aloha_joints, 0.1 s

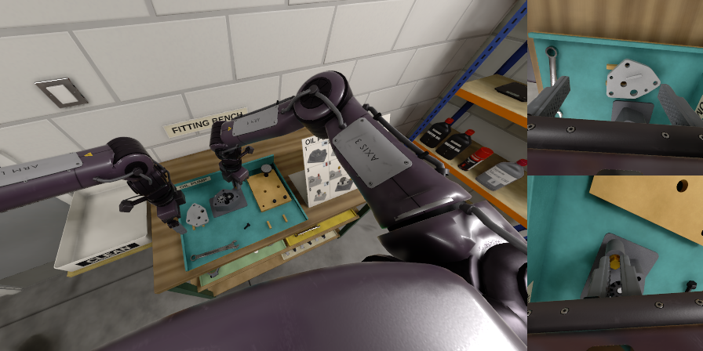R joints 98 0 -132 67 -53 22 -144, 555 -34 880, 0 -1 -100, -82 -57 0, 11. L joints 98 41 -114 106 -70 1 70, 454 177 929, 0 -1 -100, 99 11 0, 110. Torso joints 783. Base. Camera 128 -20 1486, 58 -18 -79, -29 -96 0
[1.717, 0.712, -1.992, 1.842, -1.220, 0.016, 1.219, 1.00, 1.706, 0.005, -2.305, 1.163, -0.927, 0.391, -2.505, 0.10, 0.783, 0.000, 0.000, 0.000]

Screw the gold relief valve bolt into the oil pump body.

[1.717, 0.712, -1.992, 1.840, -1.220, 0.016, 1.219, 1.00, 1.653, 0.042, -2.203, 1.134, -1.013, 0.323, -2.163, 0.00, 0.783, 0.000, 0.000, 0.000]
